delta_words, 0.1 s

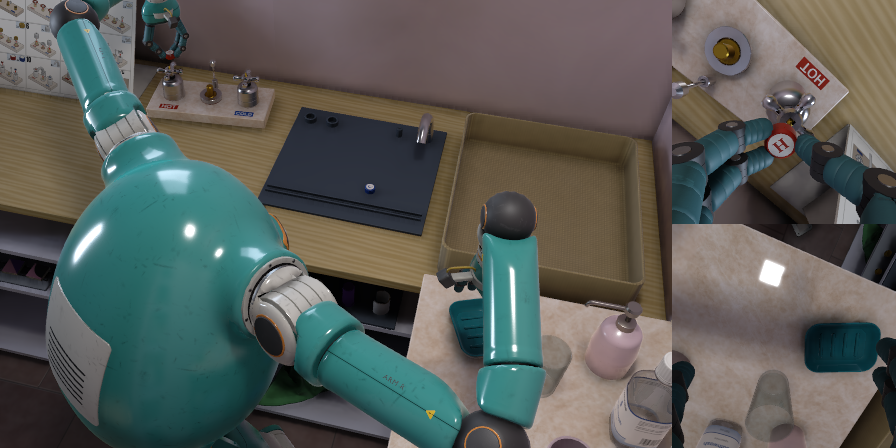R 238 933 672, -1 100 0, -18 0 98, 126, tips 0 -75 146, 12 74 147, -12 74 147. L -403 1025 1546, 1 100 0, -86 1 -51, 14, tips 0 16 145, 12 -16 146, -12 -15 146. Base. Camera 1187, 1 73 68, 100 -1 0

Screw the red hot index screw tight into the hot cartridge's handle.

R right 0t500500500i500500500m500500500 L left 4 down 12 ccw 1 close 14t500487495i500509497m500510496 B500500500
